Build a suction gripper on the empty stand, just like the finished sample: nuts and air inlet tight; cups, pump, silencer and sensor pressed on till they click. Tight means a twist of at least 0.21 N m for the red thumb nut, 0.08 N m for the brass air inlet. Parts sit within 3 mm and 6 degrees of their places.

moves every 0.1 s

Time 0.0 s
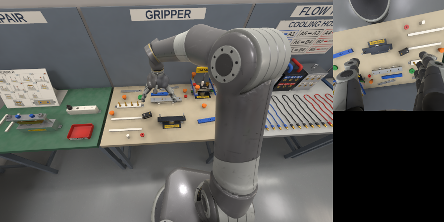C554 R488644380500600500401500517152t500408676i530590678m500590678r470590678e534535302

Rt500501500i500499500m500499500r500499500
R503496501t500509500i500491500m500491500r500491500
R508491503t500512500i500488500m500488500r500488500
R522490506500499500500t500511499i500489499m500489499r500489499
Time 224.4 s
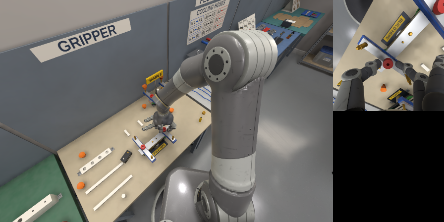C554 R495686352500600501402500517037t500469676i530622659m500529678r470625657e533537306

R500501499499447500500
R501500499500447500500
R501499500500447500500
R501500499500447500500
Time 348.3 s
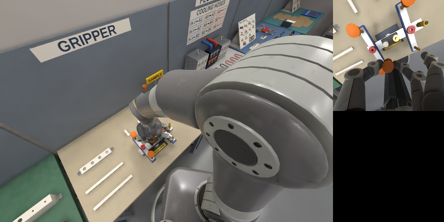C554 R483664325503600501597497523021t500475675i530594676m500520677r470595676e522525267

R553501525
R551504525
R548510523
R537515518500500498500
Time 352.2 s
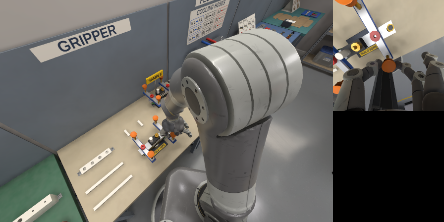C554 R509677337505600501597494523031t500472676i530596676m500527679r470595676e518528280

Rt500497499m500503499
R501500500t500487500i500514492m500513499r500514493
Rt500485500i500520488m500514499r500520489
Rt500489501i500520487
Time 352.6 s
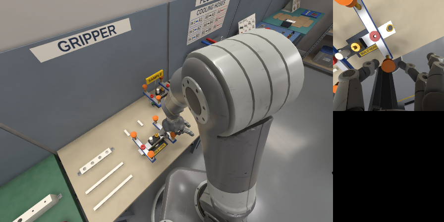C554 R509677337505600501597494523054t500460675i530610668m500538678r470610668e518528280

Ri500515489r500515489
Ri500511492m500501500r500511491
Rr500509493
R500499500i500504497
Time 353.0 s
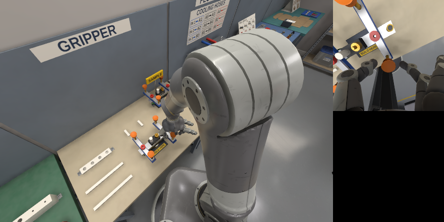C554 R509677337505600501597494523060t500458676i530623658m500541678r470623659e518528280

R500493500
R500485500
R500474500
R500464499
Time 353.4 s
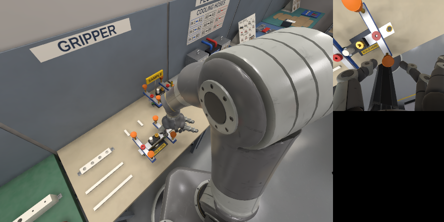C554 R509668337505600501597495523060t500457676i530625657m500541678r470624657e523526275

R497455498499500501500
R492452495499500502500
R483461490499500503500
R477476486499500503500
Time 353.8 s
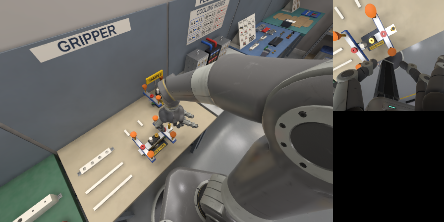C554 R503650334501600501597498523060t500457676i530625657m500541678r470624657e537522263

R481494489
R489508494499500501500
R496510498
hold
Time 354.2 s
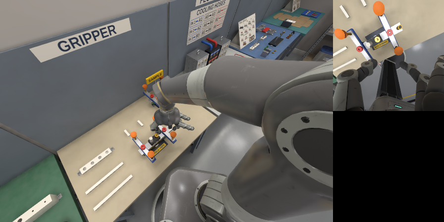C554 R499652332500600500597500523060t500457676i530625657m500541678r470624657e537522263

hold
hold
hold
hold
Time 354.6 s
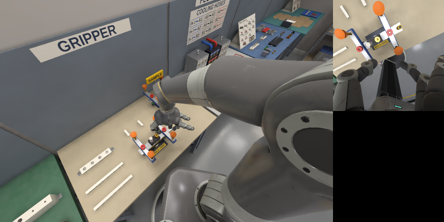C554 R499652332500600500597500523060t500457676i530625657m500541678r470624657e537522263

hold
hold
hold
hold
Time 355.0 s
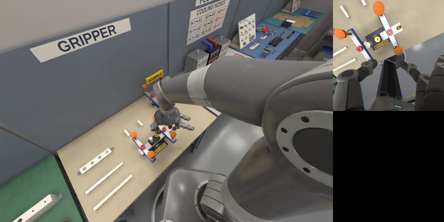C554 R499652332500600500597500523060t500457676i530625657m500541678r470624657e537522263

hold
hold
hold
hold
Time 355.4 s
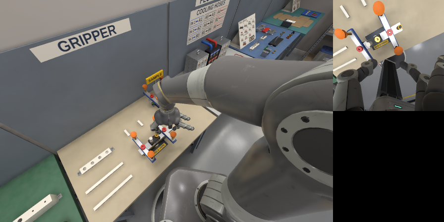C554 R499652332500600500597500523060t500457676i530625657m500541678r470624657e537522263

done
